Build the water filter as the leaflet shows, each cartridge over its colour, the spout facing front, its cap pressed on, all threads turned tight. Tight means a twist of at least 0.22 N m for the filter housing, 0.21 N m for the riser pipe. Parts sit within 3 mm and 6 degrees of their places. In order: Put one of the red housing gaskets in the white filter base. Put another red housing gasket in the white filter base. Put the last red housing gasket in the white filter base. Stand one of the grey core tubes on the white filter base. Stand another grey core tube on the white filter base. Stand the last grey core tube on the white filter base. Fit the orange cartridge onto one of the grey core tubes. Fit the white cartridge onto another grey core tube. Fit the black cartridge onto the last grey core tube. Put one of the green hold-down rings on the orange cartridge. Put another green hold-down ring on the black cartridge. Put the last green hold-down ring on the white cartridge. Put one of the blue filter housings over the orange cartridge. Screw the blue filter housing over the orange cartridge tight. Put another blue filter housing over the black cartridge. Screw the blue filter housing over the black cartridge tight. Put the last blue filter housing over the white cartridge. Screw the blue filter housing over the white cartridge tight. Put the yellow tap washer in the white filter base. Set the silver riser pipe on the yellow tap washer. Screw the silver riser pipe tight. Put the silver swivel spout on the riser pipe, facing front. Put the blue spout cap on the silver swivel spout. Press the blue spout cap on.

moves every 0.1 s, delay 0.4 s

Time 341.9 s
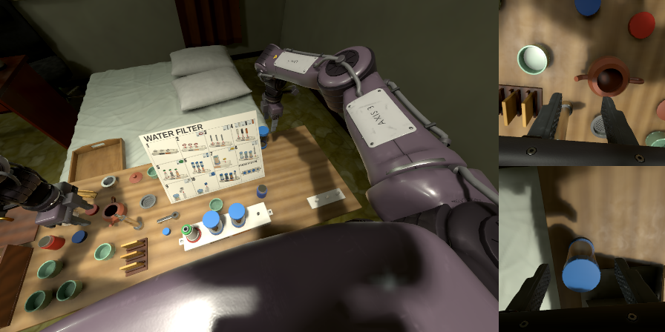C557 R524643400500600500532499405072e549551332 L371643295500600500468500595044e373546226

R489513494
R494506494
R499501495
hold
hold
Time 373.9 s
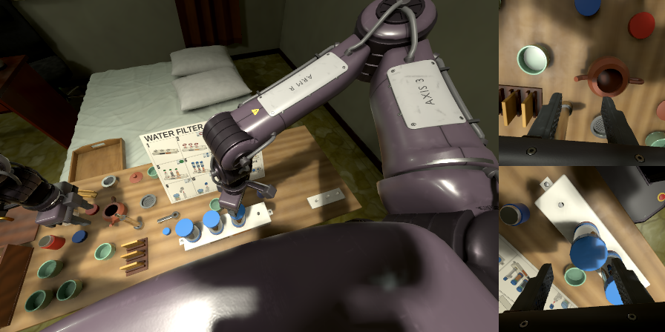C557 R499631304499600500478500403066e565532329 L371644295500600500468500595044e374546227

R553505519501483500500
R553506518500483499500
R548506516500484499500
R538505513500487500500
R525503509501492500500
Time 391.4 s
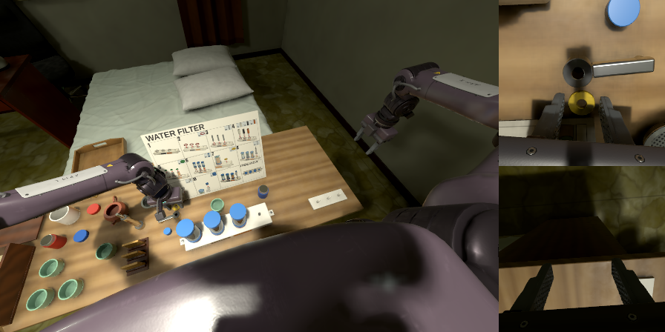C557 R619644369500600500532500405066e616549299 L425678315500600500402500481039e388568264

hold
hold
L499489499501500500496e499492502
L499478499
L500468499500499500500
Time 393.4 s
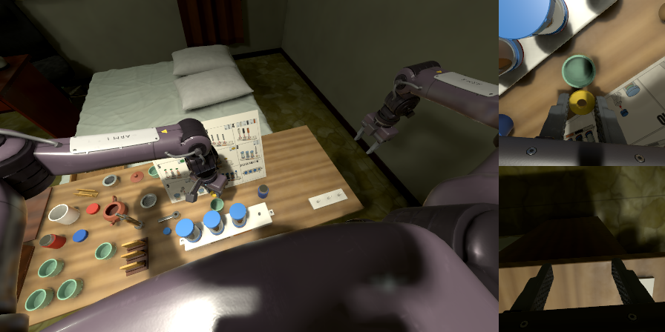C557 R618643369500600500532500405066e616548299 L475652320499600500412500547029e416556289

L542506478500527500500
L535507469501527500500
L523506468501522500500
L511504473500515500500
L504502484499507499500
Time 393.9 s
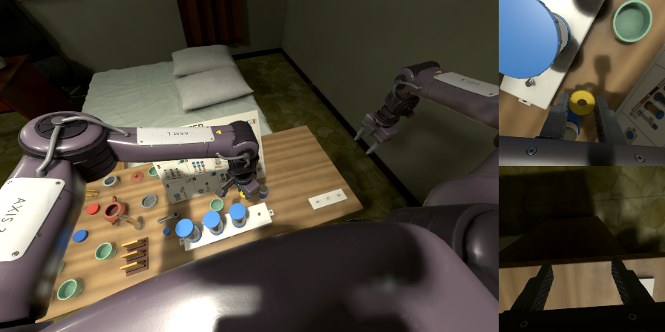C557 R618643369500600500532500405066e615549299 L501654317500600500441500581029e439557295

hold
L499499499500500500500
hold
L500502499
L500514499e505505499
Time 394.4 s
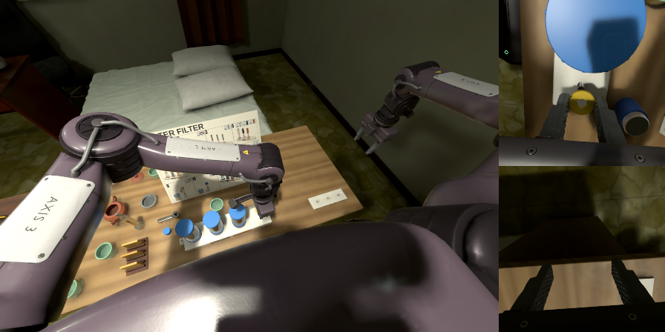C557 R618643369500600500532500405066e615549299 L511656305500600500468500595029e443558296

L500526499e510511499
L500523500e508511499
L500512499500501500500e504508499
L499505499500508500500
L499503498500515500500e501504499
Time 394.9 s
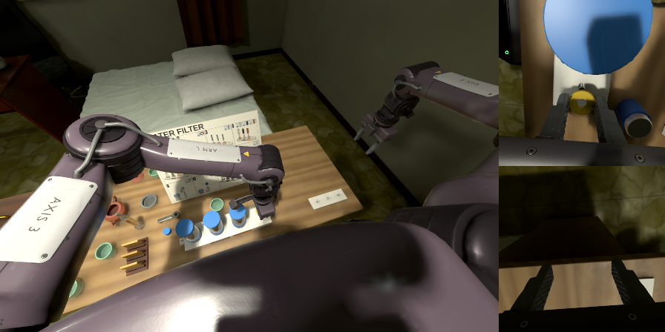C557 R618644369500600500532500405066e615549299 L511661305500600500468500595029e446561296

L499502499500518500500e500505499
L499501499500518499500
L499501499500518500500e499505499
L499502499501517500500
L500507499501510500500e501510498
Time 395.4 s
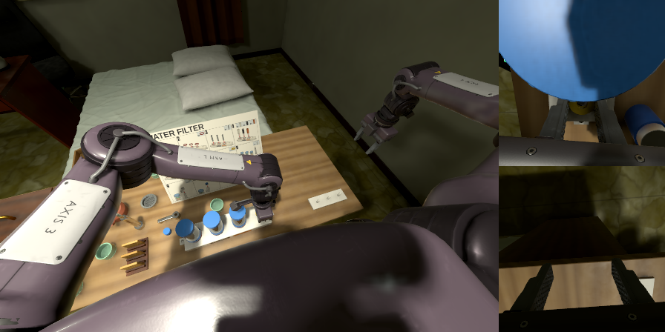C557 R618644369500600500532500405066e615549299 L511667305500600500483500598029e446564295

L500510499500503500500e503510498
hold
L499501499
hold
hold
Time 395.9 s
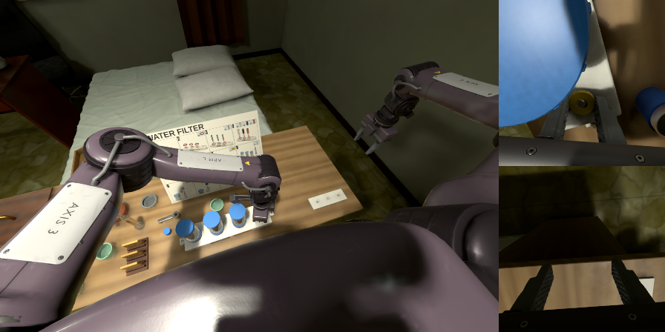C557 R618644369500600500532500405066e615549299 L511669305500600500509500600029e446567295

L499500499500500500513
hold
hold
hold
hold
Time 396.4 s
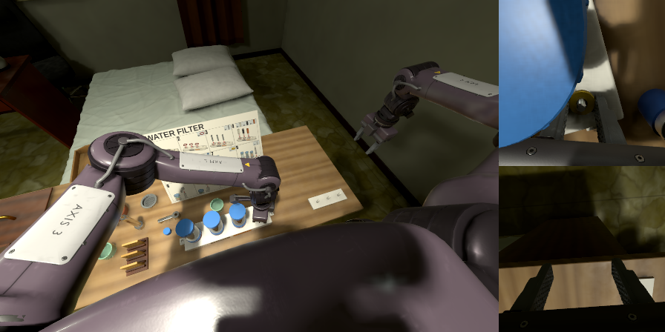C557 R618644369500600500532500405066e615549299 L511670305500600500509500600028e446567295

hold
L500494499
L500482499
L497468498500499500500
L492458498500498500500
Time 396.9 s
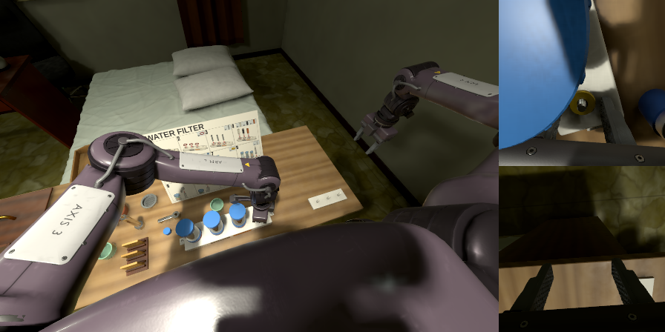C557 R618644369500600500532500405066e615549299 L511670305500600500509500600041e446567295

L488452498500497500496e484472502
L486449498500496500500e485458501
L481451497500494500500e484448498
L473456496500492500500e480446492
L463468495500489500500e469464489
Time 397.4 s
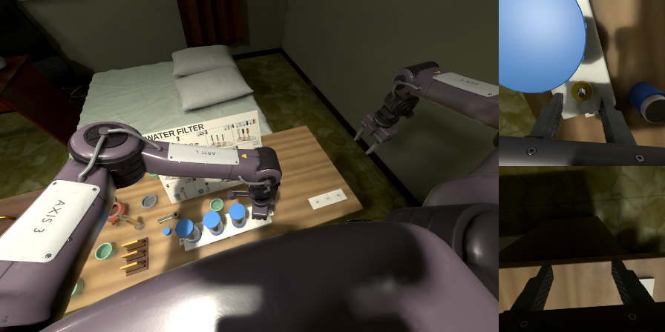C557 R618644369500600500532500405066e615549299 L509655305500600500507500600042e440557295

L452483495499486500500e460477485
L446491495499485500500e457481481
L444495495500484500500e456488478
L445495494500484500500
L445496494500484501500
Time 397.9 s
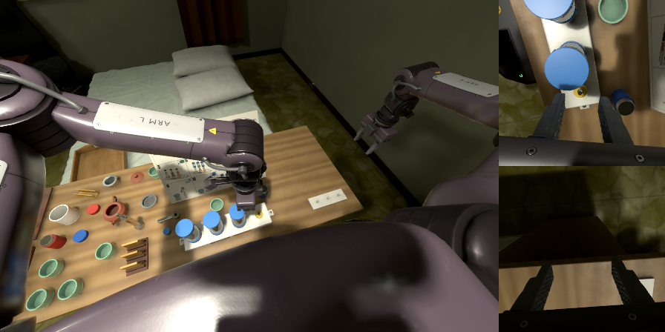C557 R618644369500600500532500405066e615549299 L494633304500600501491499600038e423535291

L445498495500484501500
L445499495500484500500
L445499494500484500500e464501462
L445500494500484500500e469501461
L446502495500484500500e473505461
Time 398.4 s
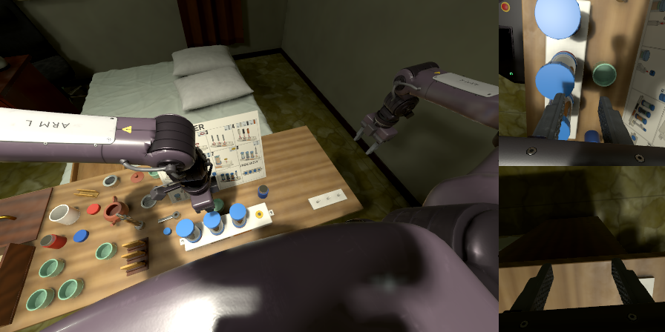C557 R618644369500600500532500405066e616549299 L464631301500600501461499592038e398532275

L445503495500484500500e476506460
L445503495500484501500e480508462
L445503495500484501500e484510465
L446505494500484500500e486513465
L445506494500484500500e489515468
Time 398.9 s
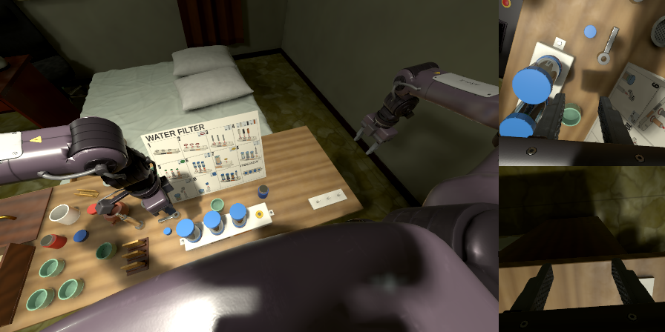C557 R619644369500600500532500405066e616549299 L434631299501600501435500576038e381533252

L450506495500485500500e493511475
L460504496500488501500
L474502497500492501500
L489501498
hold
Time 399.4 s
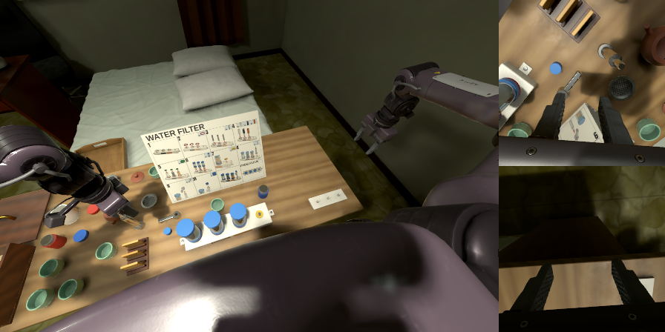C557 R619644369500600500532500405066e616549300 L405634296501600500415500553038e374540232

hold
hold
L499506499
L499513499
L499524499
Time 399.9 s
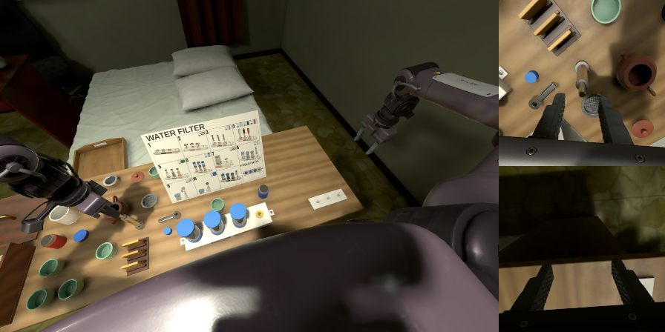C557 R619644369500600500532500405066e616549300 L395635296500600500410500544038e373541229

L500533499
L500537499e500518511
L500534499e500521509
L499524499e501514508
L499512499e501508505
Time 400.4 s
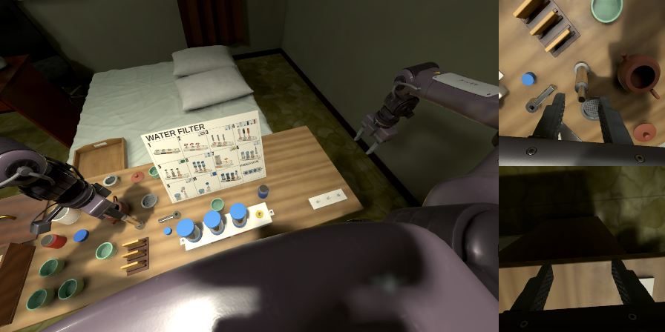C557 R619644370500600500532500405066e616549300 L395643296500600500410500544038e373544232

Le500504502
hold
hold
L499501499500500500475
hold
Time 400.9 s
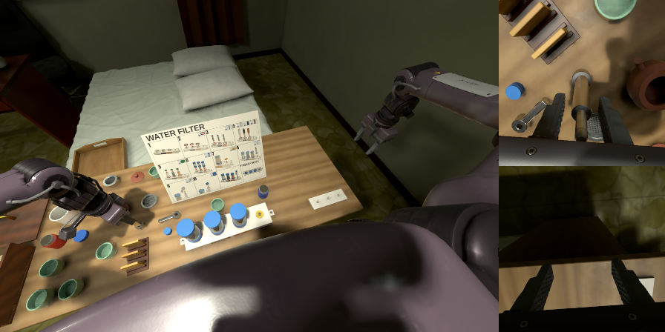C557 R619643369500600500532500405066e616549299 L395656296500600500410500544038e373551234

hold
hold
L500499498
hold
hold
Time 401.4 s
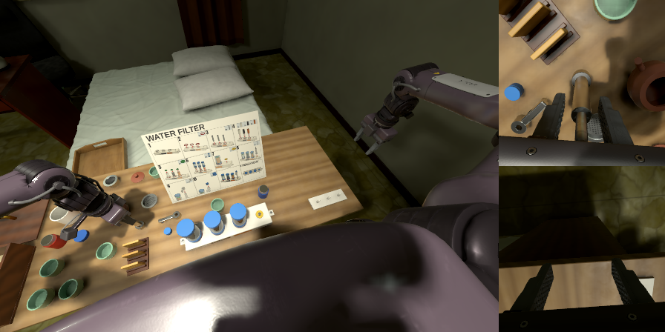C557 R619644369500600500532500405066e616549300 L395657296500600500410500544038e373551235

hold
hold
L500499499500500500490
hold
hold
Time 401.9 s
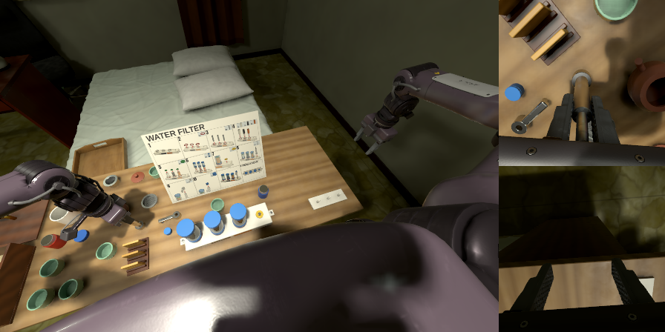C557 R619644369500600500532500405066e616549300 L395657296500600500410500544019e373551234

hold
hold
hold
L499489499
L499478499
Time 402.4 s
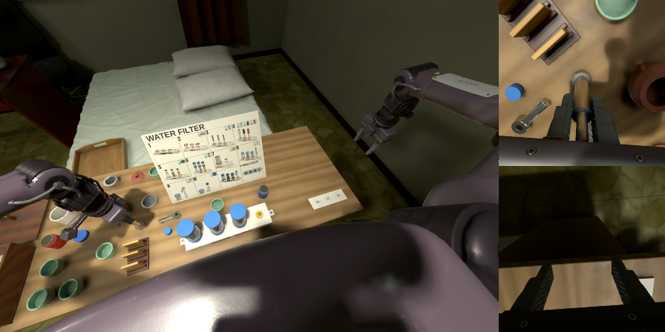C557 R619644369500600500532500405066e616549300 L395657296500600500410500544019e373551235

L500469499
L504464499
L520468501500499500500
L538476505500497500500e505489521
L549485508500497500500e508489533
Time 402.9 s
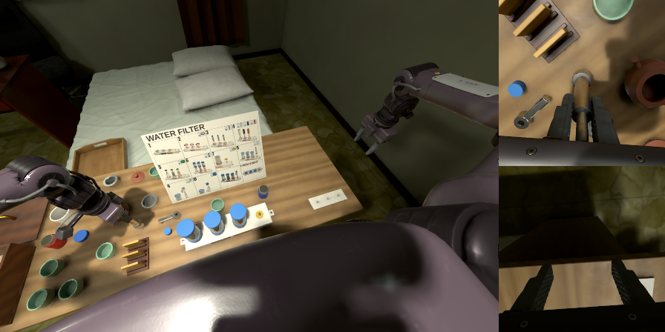C557 R619644369500600500532500405066e616549299 L395651296500600500410500544019e373549232

L551490510500497500500e510492537
L552494511500497499500e515489542
L551495511500497499500e520487545
L550495512500497499500e522491544
L550496513500497499500e528494545
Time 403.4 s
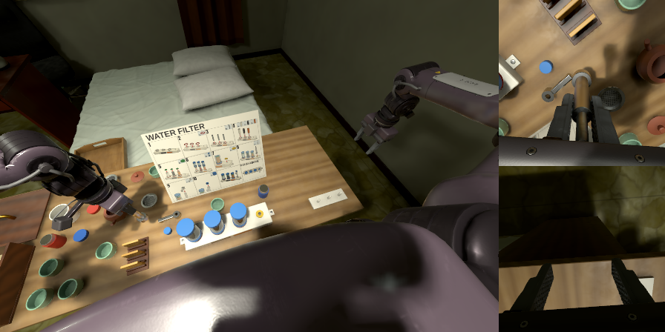C557 R619644370500600500532500405066e616549300 L412637299499600500409499541019e376544242

L551498513e534489545
L551497514501498500500e537489542
L550498513500497500500
L550499512500497499500
L551500511500498499500
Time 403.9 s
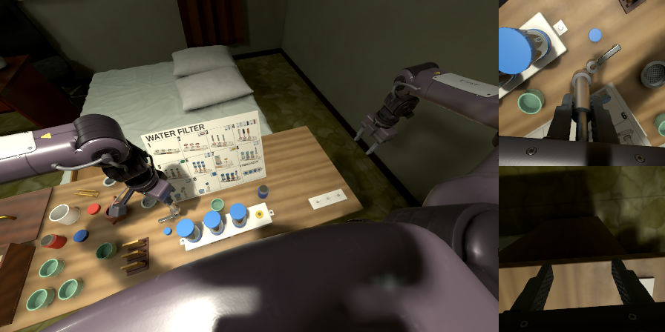C557 R619644369500600500532500405066e616549299 L441635306500600500407500536019e389537266

L551501510e542504529
L551502507501503500500e546503526
L552502505501506500500e547504522
L552503500501506500500e546505518
L551504495500504500500
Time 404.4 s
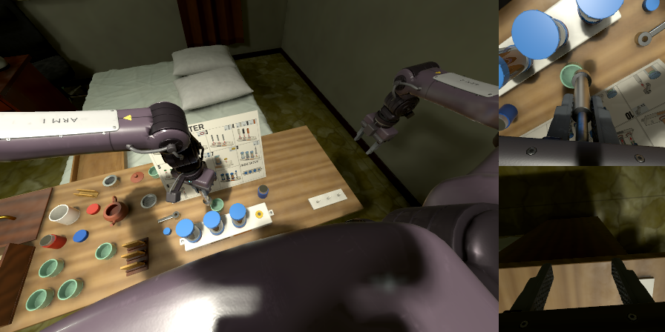C557 R618644369500600500532500405066e616549299 L469635314500600499405500532019e410538285

L548505486500495499500
L544506478501486499500
L532507475501486500500
L520506477500489500500
L510504486500494499500
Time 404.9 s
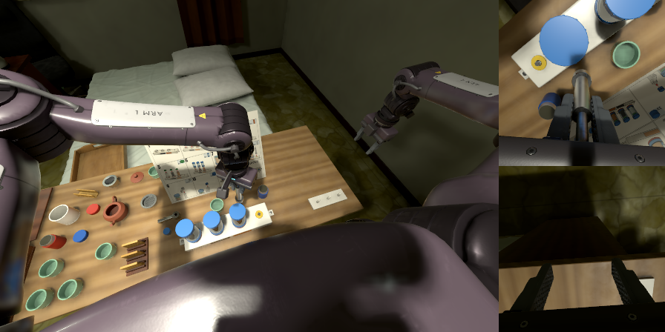C557 R618644369500600500532500405066e615549299 L498637315499600500408500538019e434542294

L502501494
hold
hold
hold
hold
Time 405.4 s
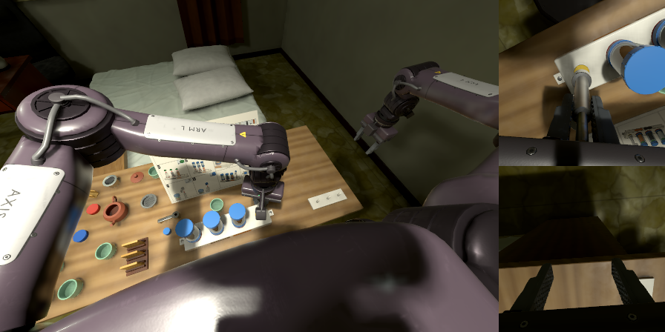C557 R618644369500600500532500405066e615549299 L511640305500600500402500520019e442547296

L499505499
L499511499
L499510499
L499507499e505500500
L499506499e505500500
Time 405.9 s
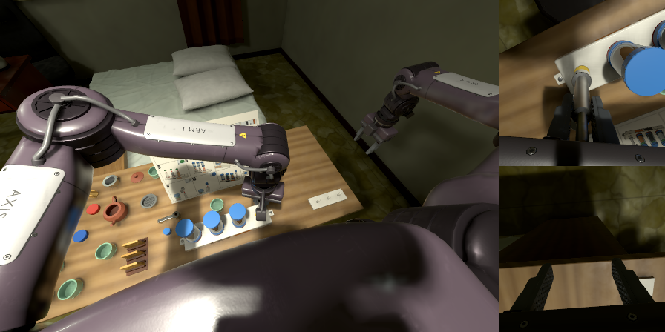C557 R618644369500600500532500405066e615549299 L511640305500600500402500520019e442548296

L500506498500504500500
L499504498500523500500
L499501500500545500500
L499501500500555500500e509484499
L499501500500557500500
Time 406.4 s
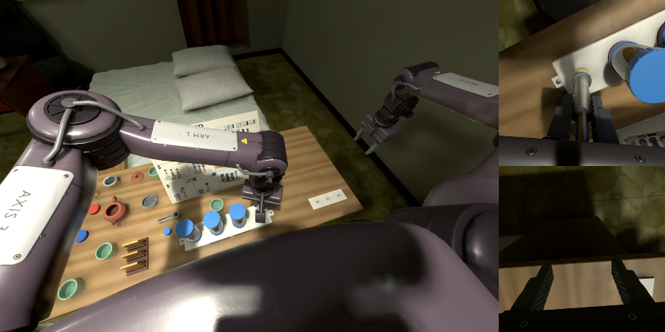C557 R618644369500600500532500405066e615549299 L511646305500600500402500520019e443549296

L499501500500557500500e513480497
L499501500500557500500
L499501500500557500500
L499501500500557500500e506495499
L499501500500557500500e501504501
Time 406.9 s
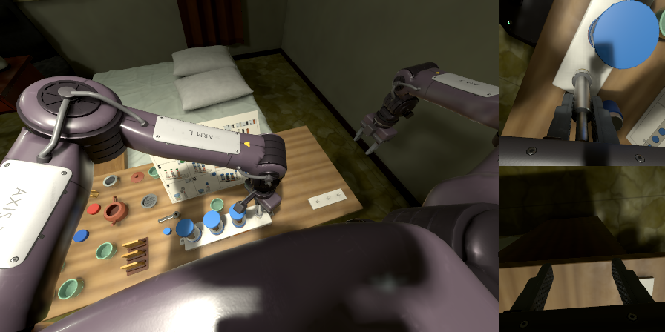C557 R618644369500600500532500405066e615549300 L511646306500600500453500588019e447540296

L499501500500556500500e502504501
L499501500500557500500e503500500
L500501500500557500500e503501500
L500501500500557500500e503501500
L500501500500557500500e502500500
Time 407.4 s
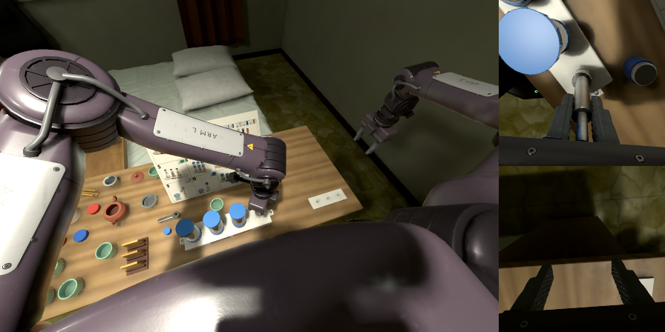C557 R618644370500600500532500405066e615549300 L511646305500600500555500583019e449537295

L500501500500557500500e502501500
L500501500500557500500e501504501
L500501500500557500500e503501500
L500501500500557500500e503500500
L500501500500557500500e500504501
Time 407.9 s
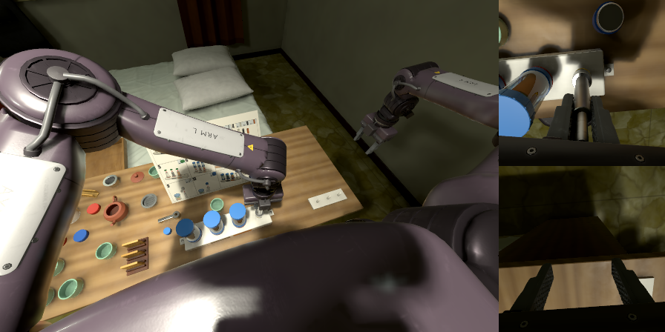C557 R618644370500600500532500405066e615549300 L511646305500600500600500492019e449536295

L500501500500557500500e503502500
L500501500500557500500e503500500
L500501499500557500500e501504501
L500501499500557500500e503500500
L499501499500557500500e505498499
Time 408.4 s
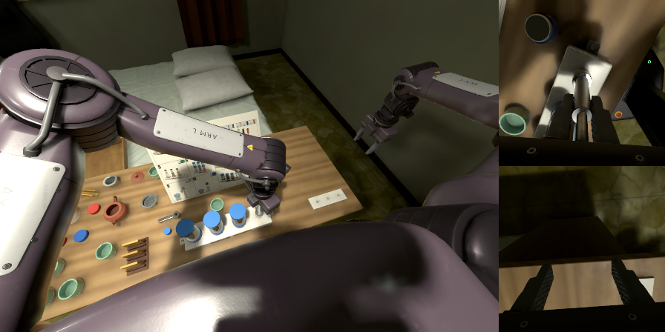C557 R618644369500600500532500405066e615549299 L511647305500600500540500409019e449536295

L500501499500557500500e503501500
L499501499500557500500e503501500
L499501499500557500500
L499501499500553500500
L499501499500534500500
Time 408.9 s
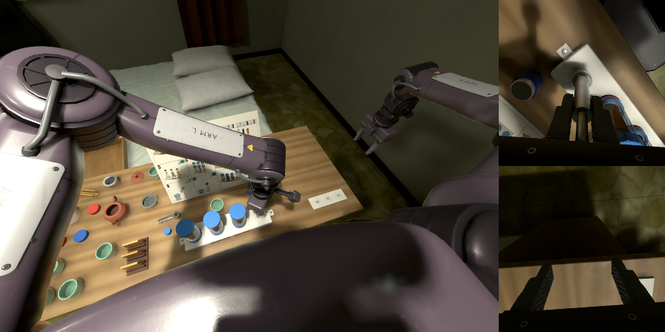C557 R618644369500600500532500405066e615549299 L511646305500600500439500421019e449535294

hold
hold
hold
L499502499500500500510
hold
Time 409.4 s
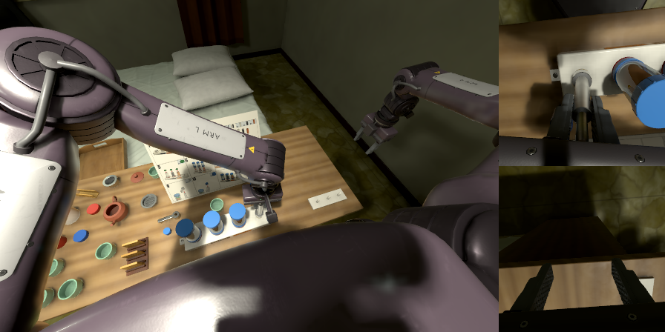C557 R618644369500600500532500405066e615549299 L511647306500600500400500492019e452531293

hold
hold
hold
hold
L499499499500487500500
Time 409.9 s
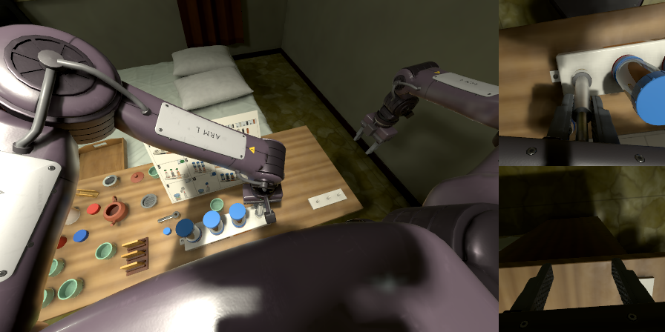C557 R618644369500600500532500405066e615549299 L511647306500600500400500492019e452531293

L499498498500464500500
L500498498500448500500
L500499499500443500500
L499500499500443500500
L499500499501443500500
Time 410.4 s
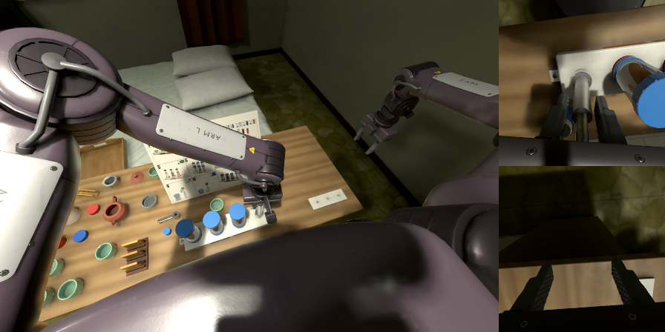C557 R618644369500600500532500405066e615549299 L510647305500600500403500477029e450533294

L500499498501442501500
L500499498500442500500
L500499498500443500500
L499499499500443500500
L499500499500442500500e499507500
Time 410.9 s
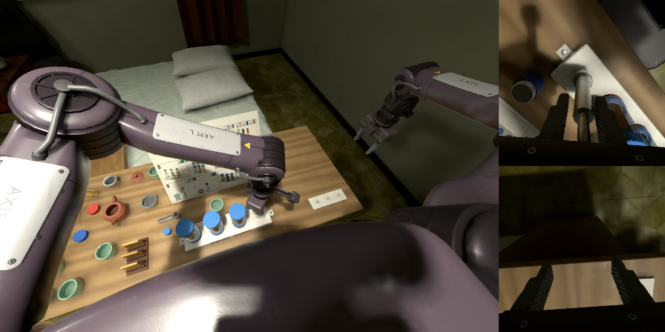C557 R618644369500600500532500405066e615549299 L511647305500600500474500403029e445544296

L499500499501442500500e502499500
Re497501504 L500499498501443500500e503499500
L500499498500443500500e502500500
Re498502504 L499499499500442500500e502501500
Re498501503 L499499499500442500500e503499500
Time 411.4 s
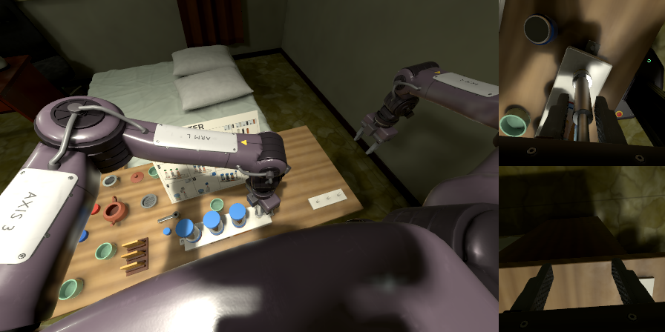C557 R618644369500600500532500405066e615549299 L511647305500600500574500433029e443550296

L500499499500442500500e502500501
L500500498500443500500e502500501
Re497499503 L499500498500443500500e503499500
Re499500503 L499500498500442500500e502501500
Re499500503 L499499499500442500500e503499500
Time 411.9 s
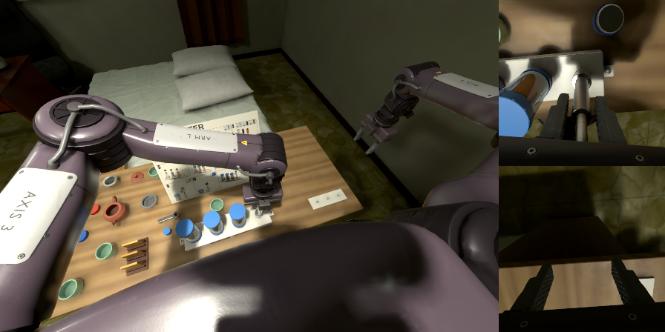C557 R618644369500600500532500405066e615550299 L511647305500600500594500535029e443550296

Re497499504 L499498499500442500500e502501500
Re497498504 L499499499500443500500e503500500
L499500499500443500500e502500500
L500500499500442500500e502502500
L500499498500442500500
